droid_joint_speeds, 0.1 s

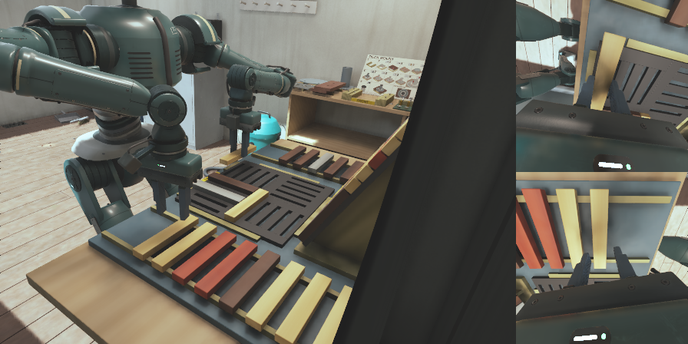R joints 104 56 -117 114 -88 73 -47, 412 -247 82, 0 1 -100, -97 -23 0, 42. L joints 65 35 -75 126 -106 102 -3, 328 96 79, 0 0 -100, 100 0 0, 27. Torso joints 383. Base. Camera 827 -626 436, -46 77 -43, 84 54 6

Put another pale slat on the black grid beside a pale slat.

[-0.04, 0.17, 0.00, -0.03, -0.03, -0.04, 0.54, 0.62, -0.03, -0.13, -0.07, -0.07, -0.09, -0.02, 0.06, 0.83, 0.000, 0.000, 0.000, 0.00]
